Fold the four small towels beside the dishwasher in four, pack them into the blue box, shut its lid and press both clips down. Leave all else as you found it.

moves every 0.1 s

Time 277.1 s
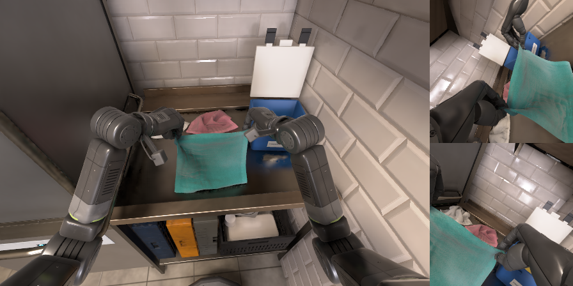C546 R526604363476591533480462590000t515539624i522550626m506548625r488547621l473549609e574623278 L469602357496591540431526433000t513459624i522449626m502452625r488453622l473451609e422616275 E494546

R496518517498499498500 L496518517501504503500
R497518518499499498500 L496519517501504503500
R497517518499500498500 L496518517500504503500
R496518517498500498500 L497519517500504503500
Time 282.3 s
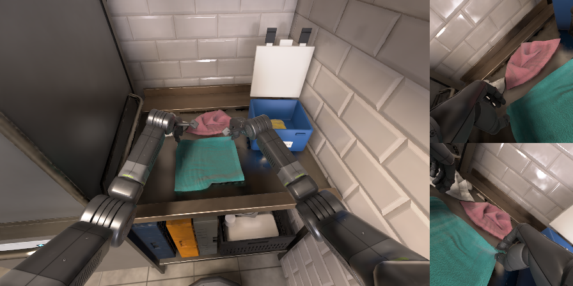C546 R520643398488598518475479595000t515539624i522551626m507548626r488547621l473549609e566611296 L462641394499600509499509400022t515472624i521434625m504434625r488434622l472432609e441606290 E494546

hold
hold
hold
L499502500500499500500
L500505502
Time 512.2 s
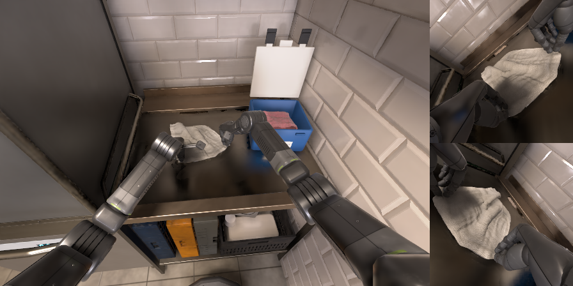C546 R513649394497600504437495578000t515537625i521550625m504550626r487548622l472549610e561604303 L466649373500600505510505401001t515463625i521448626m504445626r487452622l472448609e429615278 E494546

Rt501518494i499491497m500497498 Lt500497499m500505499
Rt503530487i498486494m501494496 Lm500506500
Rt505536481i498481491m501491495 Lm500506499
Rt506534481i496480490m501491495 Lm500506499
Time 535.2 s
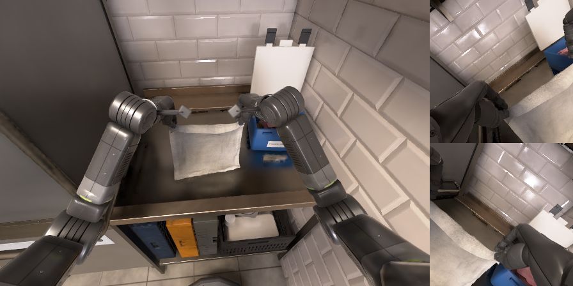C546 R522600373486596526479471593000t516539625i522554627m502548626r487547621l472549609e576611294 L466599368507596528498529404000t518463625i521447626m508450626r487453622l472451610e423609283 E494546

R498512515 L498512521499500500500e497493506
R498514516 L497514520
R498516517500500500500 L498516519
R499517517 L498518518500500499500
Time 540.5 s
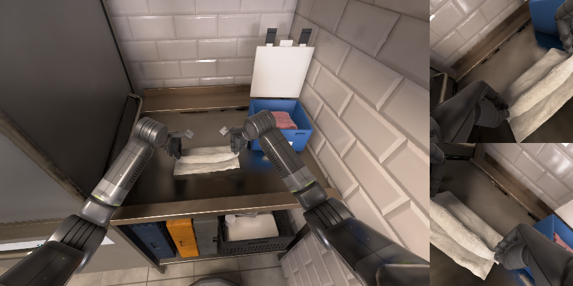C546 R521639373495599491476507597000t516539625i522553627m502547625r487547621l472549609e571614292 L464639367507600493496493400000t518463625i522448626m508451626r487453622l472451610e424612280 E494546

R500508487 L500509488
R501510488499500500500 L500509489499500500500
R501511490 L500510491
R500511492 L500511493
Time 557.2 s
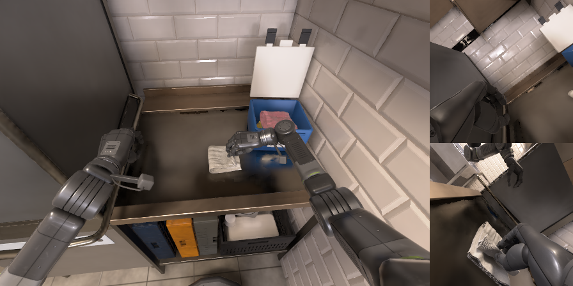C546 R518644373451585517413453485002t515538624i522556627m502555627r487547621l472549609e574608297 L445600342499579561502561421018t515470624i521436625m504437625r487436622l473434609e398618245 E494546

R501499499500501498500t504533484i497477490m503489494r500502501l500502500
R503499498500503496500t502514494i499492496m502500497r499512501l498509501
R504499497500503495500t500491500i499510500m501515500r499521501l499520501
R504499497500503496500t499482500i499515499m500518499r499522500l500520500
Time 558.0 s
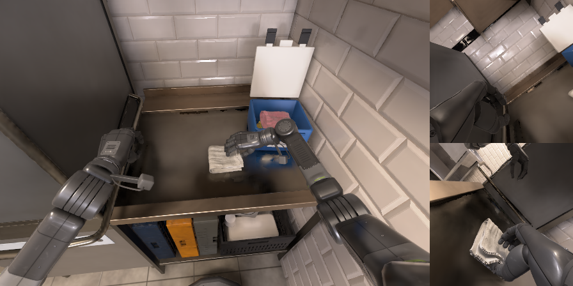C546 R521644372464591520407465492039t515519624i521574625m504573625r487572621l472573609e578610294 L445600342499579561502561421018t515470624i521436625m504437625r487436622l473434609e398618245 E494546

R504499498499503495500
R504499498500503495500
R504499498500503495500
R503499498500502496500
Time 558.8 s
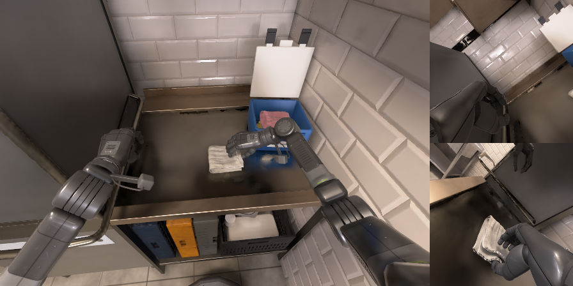C546 R523644372473594521404473498037t515521624i521573625m504573625r487573621l472575609e581610292 L445600342499579561502561421018t515470624i521436625m504437625r487436622l473434609e398618245 E494546

R505497499500501496500t500493500i500507500m500507500r500507500l500507500
R505495498499501495500
R504492498499501494500r500504500
R503491499499501494500
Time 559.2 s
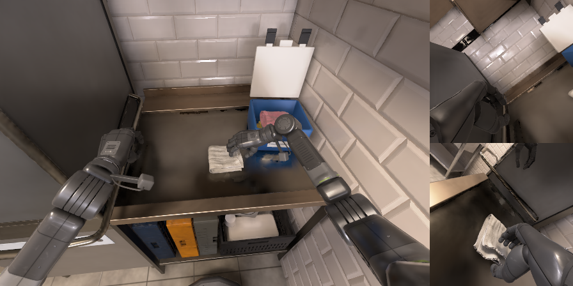C546 R526642371482596520402481500050t515515624i521579625m504579625r487579621l472581609e582609293 L445600342499579561502561421018t515470624i521436625m504437625r487436622l473434609e398618245 E494546

R502489500499500495500
R501488499498500495500
R500489499498500495500
R500491500499500497500
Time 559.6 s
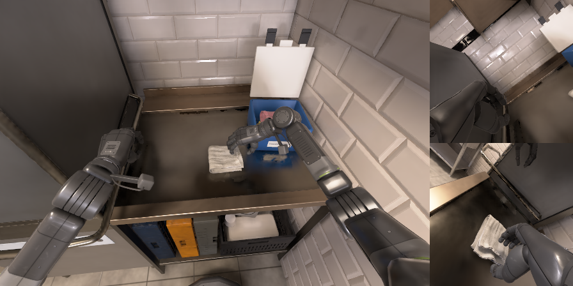C546 R526638371489598518401488500050t515514624i521579625m504579625r487580622l472581609e583606296 L445600342499579561502561421018t515470624i521436625m504437625r487436622l473434609e398618245 E494546

R500494499499500498500
R500496499
hold
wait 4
R499499498
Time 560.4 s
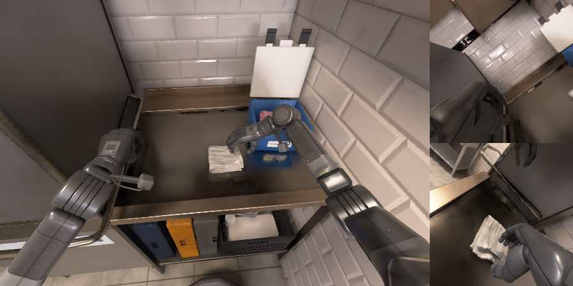C546 R526637371490598517401490500050t515514624i521579625m504579625r487580622l472581609e583605297 L445600342499579561502561421018t515470624i521436625m504437625r487436622l473434609e398618245 E494546

hold
R500499499
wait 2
R493498499499500497500t500506500i500495500m500496500r500495500l500496500
R484497499497499494500
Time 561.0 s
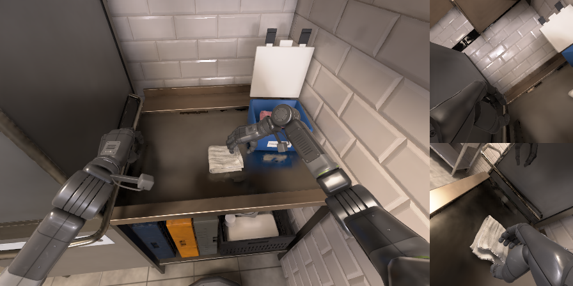C546 R525637371492598517400491500049t515515624i521579625m504579625r487579622l472581609e582605297 L445600342499579561502561421018t515470624i521436625m504437625r487436622l473434609e398618245 E494546

R477496500496499491500i500495500m500496500r500495500l500496500
R472496500495500489500t500503500i500499500m501500500l500497500
R472498499495500489500t501512498i500494499m500497500
R471500499495499489500t500501500i500499500m500500501
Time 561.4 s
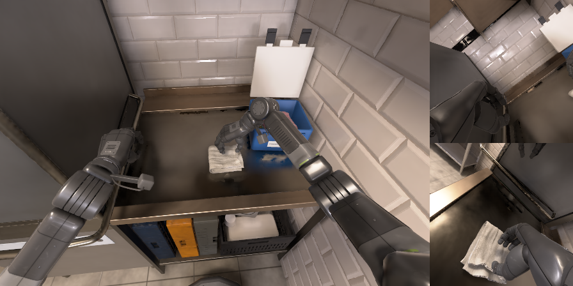C546 R514636371506599509400506499037t515522624i521573625m504575625r487574622l472576609e572600304 L445600342499579561502561421018t515470624i521436625m504437625r487436622l473434609e398618245 E494546

R472502499496498490500t501509498i500494499m500496499
R472505500496498491500t500494501i500502500m500499500
R475508500496499492500t500495501
R478511499497499493500i500503501
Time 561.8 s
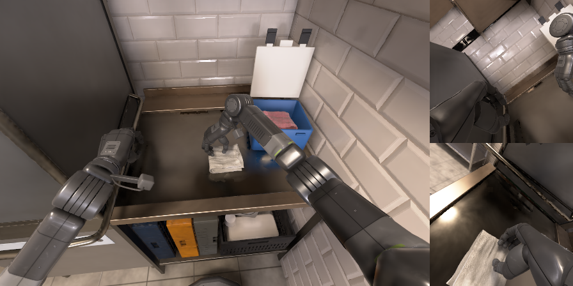C546 R503639371521598502402521496034t515523624i521572625m504573625r487574622l472576609e558594310 L445600342499579561502561421018t515470624i521436625m504437625r487436622l473434609e398618245 E494546

R484516499498499495500
R489520499
R496517499
R500512499
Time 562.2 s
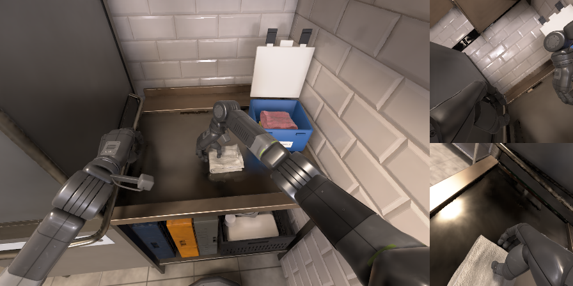C546 R498647371525597501403525495038t515521624i521573626m504573625r487574622l472576609e550593310 L445600341499579561502561421018t515470624i521436625m504437625r487436622l473434609e398618245 E494546

R501505499
hold
hold
R501500499
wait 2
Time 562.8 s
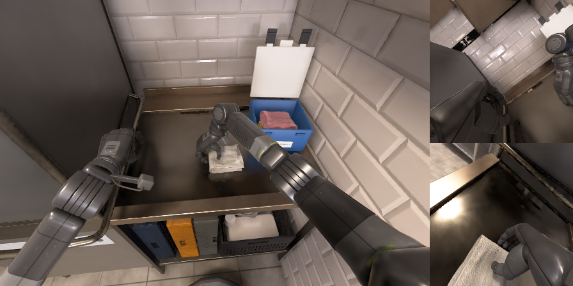C546 R497648371525597501403525495038t515520624i521573625m504573625r487574622l472576609e550593310 L445600342499579561502561421018t515470624i521436625m504437625r487436622l473434609e398618245 E494546

R502499499500500498500t500505500i500495500m500495500r500495500l500496500
R503499499501500497500
R502500500501500496500t500505500i500495500r500495500l500496500
R502500500500500495500t500505500i500494500m500495500r500495500l500495500
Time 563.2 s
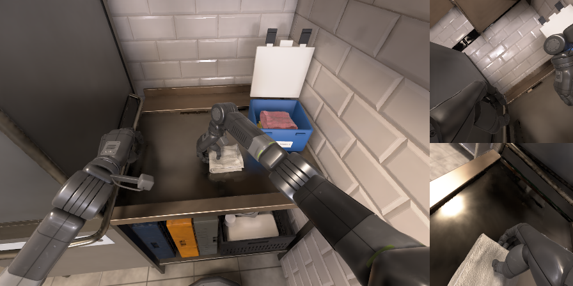C546 R498648371530595502405530495029t515524624i521567625m504569625r487569622l472571609e549593310 L445600342499579561502561421018t515470624i521436625m504437625r487436622l473434609e398618245 E494546

R502499499500500495500i500495500r500495500l500495500
R502499499501500494500t500504500i500494500m500495500r500495500l500495500
R502500499501500494500t500505500i500494500m500495500r500495500l500494500
R502500499500500494500t500505500i500494500m500495500r500495500l500494500
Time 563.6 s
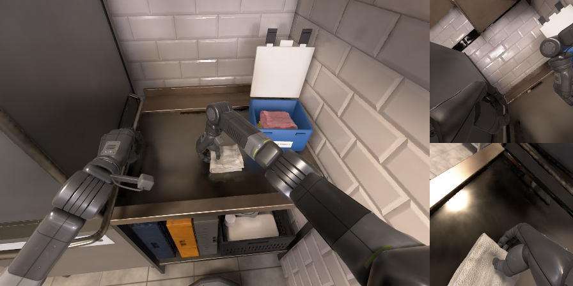C546 R499649371538592502408538495019t515528625i521561626m504563625r487563622l472564610e547591311 L445600342499579561502561421018t515470624i521436625m504437625r487436622l473434609e398618245 E494546

R503500499500500496500t500506500i500494500m500495500r500495500l500494500
Rt500506500i500493500m500495500r500495500l500494500
R502500499t500507499i500493499m500495500r500495500l500494500
Rt500508499i500492499m500495500r500495500l501494500
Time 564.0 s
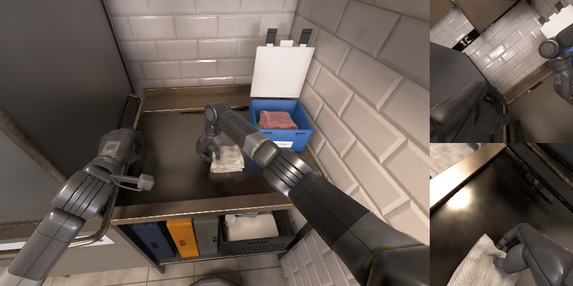C546 R499649371541591502409541495011t515530625i521555626m504558626r487557622l472557610e545590311 L445600342499579561502561421018t515470624i521436625m504437625r487436622l473434609e398618245 E494546

Rt500504499i500492498m500494500r500494500l501494500
Ri500492498m500494499r500494500l500494500
Ri499496499m500493499r500494500l500495500
Rm500493499r500494500
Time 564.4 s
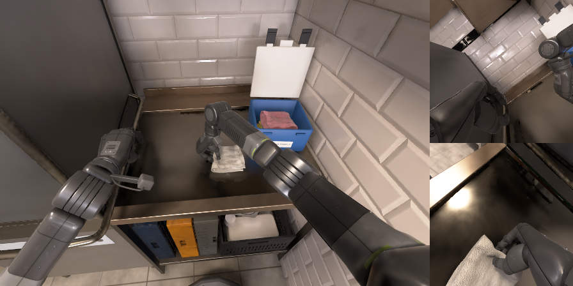C546 R499649371541591502409541495009t515528626i521552626m504552626r487550622l472550610e545590311 L445600342499579561502561421018t515470624i521436625m504437625r487436622l473434609e398618245 E494546

hold
Rt500515496i499493497m501497498
Rt502529490i499485494m501494496
Rt504541482i498479490m501491494
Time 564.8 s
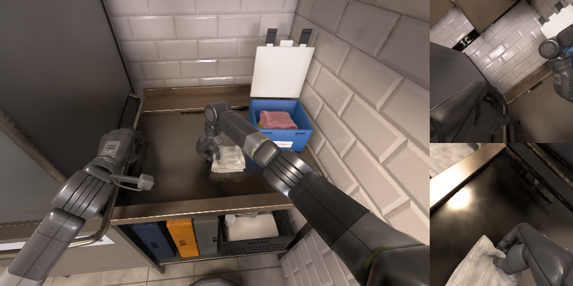C546 R499649371541591502409541495006t516530625i522551626m504551626r487547622l472549610e545590311 L445600342499579561502561421018t515470624i521436625m504437625r487436622l473434609e398618245 E494546

Rt505542480i497478489m501489494
hold
hold
hold
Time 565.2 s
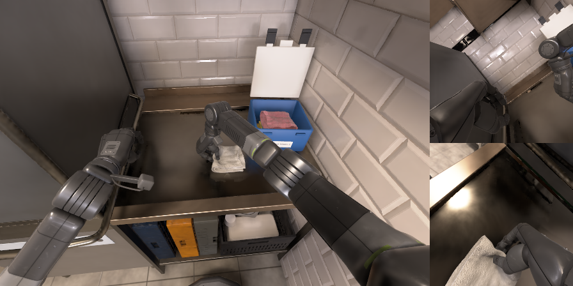C546 R499649371541591502409541495004t516532625i522550626m505551626r487547622l472549610e545590311 L445600342499579561502561421018t515470624i521436625m504437625r487436622l473434609e398618245 E494546

R502492499500500504500
R504484499500500507500
R507477500500501509500
R508473500499502510500
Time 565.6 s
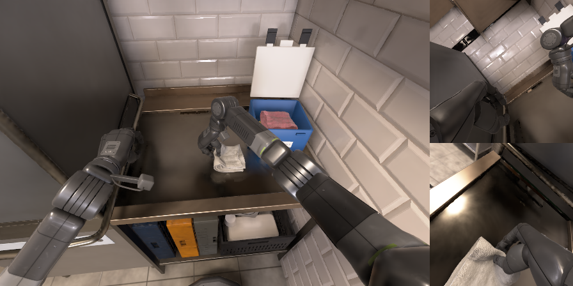C546 R501641371531595502405531496004t516532625i522550626m506551626r487547622l472549610e551592311 L445600341499579561502561421018t515470624i521436625m504437625r487436622l473434609e398618244 E494546

R509471500499502510500t504540481
R509471500500502510500
R510470501500503509500
R510471501500504509500
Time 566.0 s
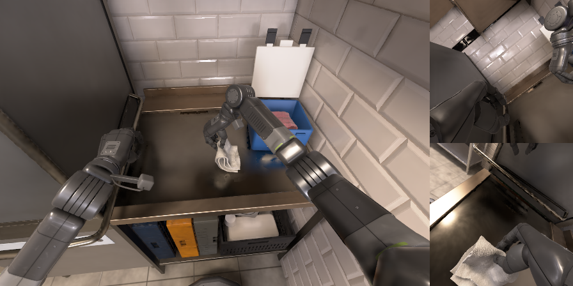C546 R504629371517599501401517500004t516533625i522551626m506552626r487547622l472549610e559592311 L445600341499579561502561421018t515470624i521436625m504437625r487436622l473434609e398618245 E494546

R508472501500507508500
R507473500500509508500
R506473500500510508500
R507475500501511507500e515501498
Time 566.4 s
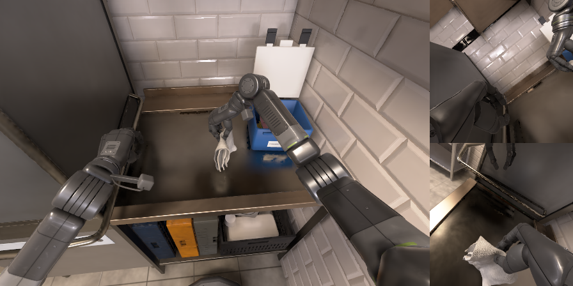C546 R506617372504600499401505514004t515534625i522552626m506553626r487548623l472549610e565593310 L445600341499579561502561421018t515470624i521436625m504437625r487436622l473434609e398618244 E494546

R505480500501509505500
R503487500500506504500i496477489
R501493500
hold
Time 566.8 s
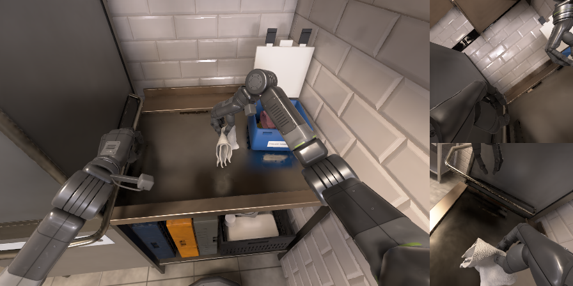C546 R507613372500600500402500521004t515534625i522551626m506553626r487548623l472549610e568593310 L445600342499579561502561421018t515470624i521436625m504437625r487436622l473434609e398618245 E494546

R501499499m499487493
hold
Rt505539481
hold
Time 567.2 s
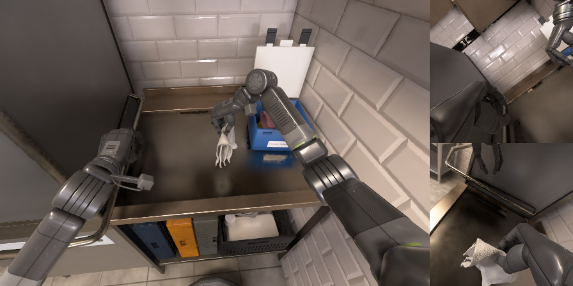C546 R507613372500600500402500521003t515534625i522552626m501552626r487548622l472549610e568593310 L445600341499579561502561421018t515470624i521436625m504437625r487436622l473434609e398618245 E494546

Ri496476488
hold
hold
hold
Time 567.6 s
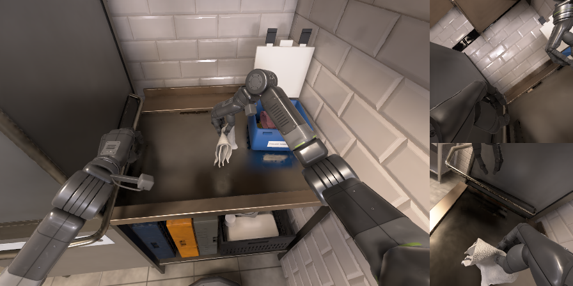C546 R507613372500600500402500521003t515534625i522552626m501552626r487548622l472549610e568593310 L445600341499579561502561421018t515470624i521436625m504437625r487436622l473434609e398618245 E494546

hold
hold
hold
hold
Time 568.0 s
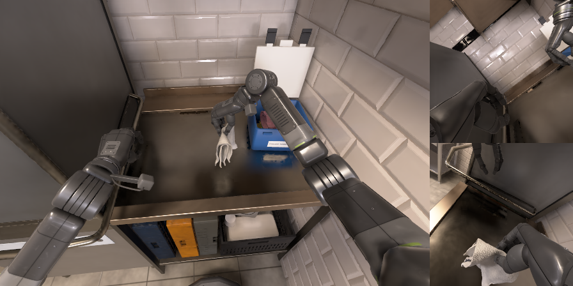C546 R507613372500600500402500521003t515534625i522552626m501552626r487548622l472549610e568593310 L445600341499579561502561421018t515470624i521436625m504437625r487436622l473434609e398618245 E494546

hold
hold
hold
hold
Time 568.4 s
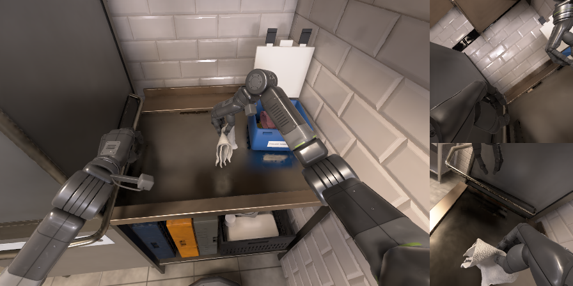C546 R507613372500600500402500521003t515534625i522552626m501552626r487548622l472549610e568593310 L445600341499579561502561421018t515470624i521436625m504437625r487436622l473434609e398618245 E494546

hold
hold
hold
hold
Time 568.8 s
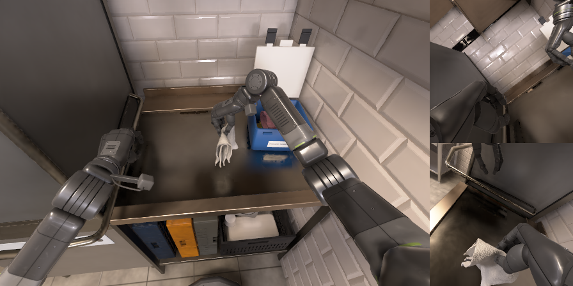C546 R507613372500600500402500521003t515534625i522552626m501552626r487548622l472549610e568593310 L445600341499579561502561421018t515470624i521436625m504437625r487436622l473434609e398618245 E494546

hold
hold
hold
hold
R502493500501504500500
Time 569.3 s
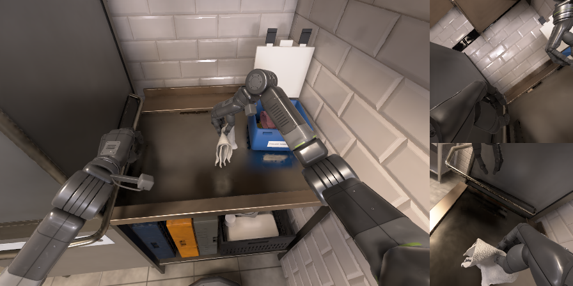C546 R507613372500600500402500521003t515534625i522552626m501552626r487548622l472549610e568593310 L445600341499579561502561421018t515470624i521436625m504437625r487436622l473434609e398618245 E494546

R503488501501508501500
R504483502501511502500
R505480502501514502500
R506478503501515502500
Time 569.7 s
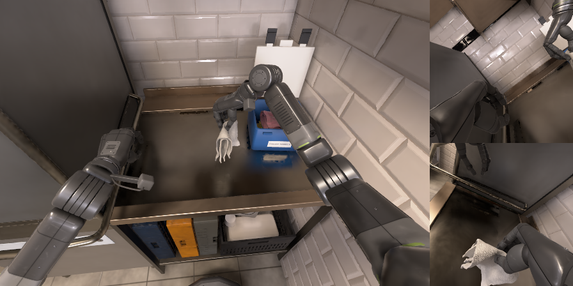C546 R508606374498600501407498537003t514534624i522551626m501552626r487548622l472549610e571593309 L445600341499579561502561421018t515470624i521436625m504437625r487436622l473434609e398618245 E494546

R506479503500515502500t506539481
R510480505501515502500
R515481507501515501500
R521483510501515501500
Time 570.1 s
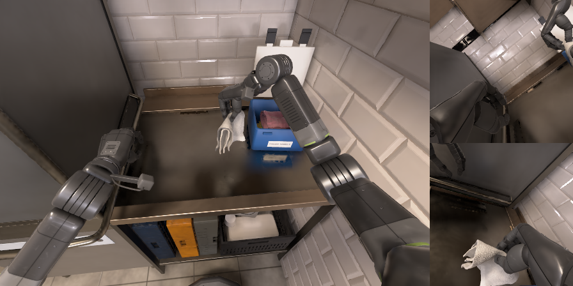C546 R513598376496600503418495557003t513534624i522551626m501552626r487548623l472549610e573592309 L445600342499579561502561421018t515470624i521436625m504437625r487436622l473434609e398618245 E494546

R526484512501515501500
R529485513500514500500
R531485515500514500500
R532485515501515500500
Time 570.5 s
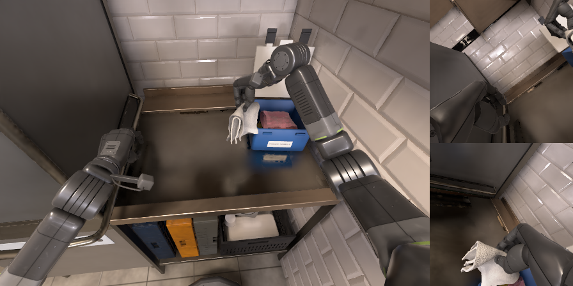C546 R525592383496600504432494573003t513534624i522551626m501552626r487548623l472549610e578588310 L445600342499579561502561421018t515470624i521436625m504437625r487436622l473434609e398618245 E494546

R532485515501515500500
R532486515500515500500
R530486514500514500500
R523489511501511500500
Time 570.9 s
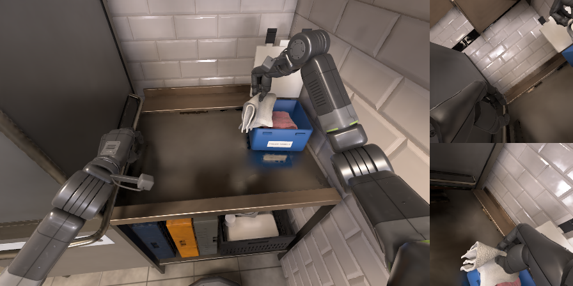C546 R539586390497600505450494587003t512534624i522551626m501552626r487548623l472549610e582584311 L445600341499579561502561421018t515470624i521436625m504437625r487436622l473434609e398618245 E494546

R515492507501507500500
R507496503r501499499
hold
hold
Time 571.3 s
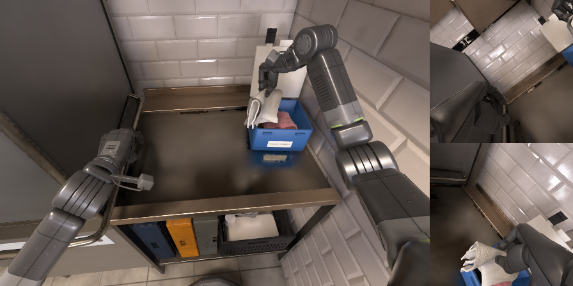C546 R543584392497600506456493590003t512534624i522551626m501552626r487549623l472549610e583582311 L445600341499579561502561421018t515470624i521436625m504437625r487436622l473434609e398618245 E494546

hold
hold
R500499498500501500500
hold
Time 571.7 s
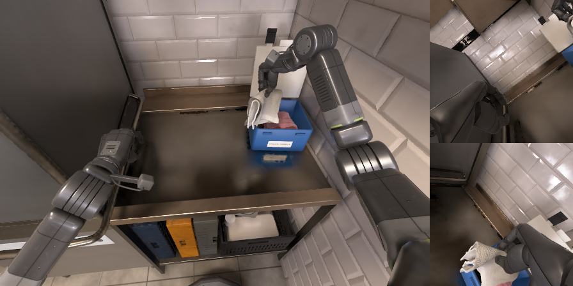C546 R543584392497600506456493590003t512534624i522551626m501552626r487549623l472549610e583582311 L445600341499579561502561421018t515470624i521436625m504437625r487436622l473434609e398618245 E494546

hold
hold
hold
hold
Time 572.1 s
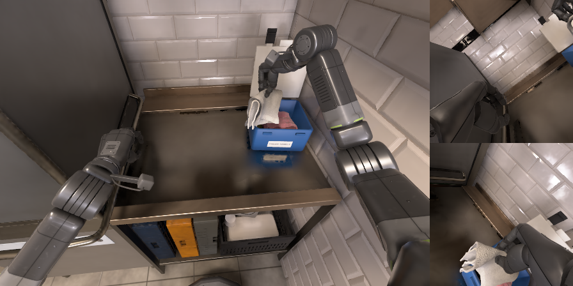C546 R543584392497600506457493590003t512534624i522551626m501552626r487549623l472549610e583582311 L445600341499579561502561421018t515470624i521436625m504437625r487436622l473434609e398618245 E494546

hold
hold
hold
hold
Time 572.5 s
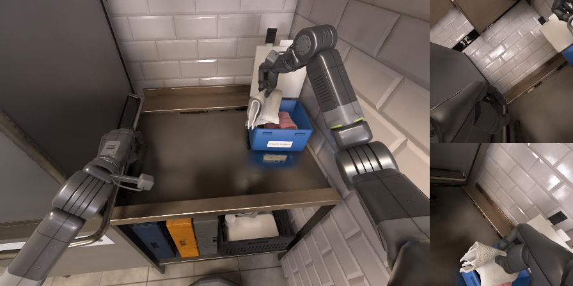C546 R543584392497600506457493590003t512534624i522551626m501552626r487549623l472549610e583582311 L445600341499579561502561421018t515470624i521436625m504437625r487436622l473434609e398618245 E494546

hold
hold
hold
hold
